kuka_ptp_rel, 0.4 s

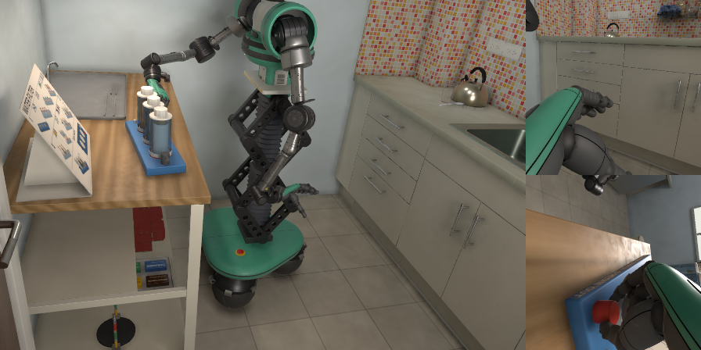R joints 44 24 -56 83 84 -63 -102, 466 37 896, 40 32 -86, -62 78 0, 12, tips 14 29 123, 15 68 125, 7 45 63, -10 43 56, -22 42 50. L joints -9 28 -38 46 55 -104 -130, -112 349 652, -77 31 -55, 60 64 -48, 96, tips 15 12 123, 21 -106 124, 4 -106 125, -13 -107 122, -28 -104 102. Torso joints 350. Base. Camera 612 1662 1532, -32 -82 -47, -95 30 12

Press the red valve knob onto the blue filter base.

R: PTP_REL {A1 -0.17, A2 -0.43, A3 -0.32, A4 -0.69, A5 -0.31, A6 0.24, A7 -0.06}
R: GRIP(0.0)
R: SET_thumb({thumb_x -0.7, thumb_y -0.4, thumb_z 1.0})
L: PTP_REL {A1 0.05, A2 -0.03, A3 -0.02, A4 -0.11, A5 -0.01, A6 0.01, A7 -0.07}
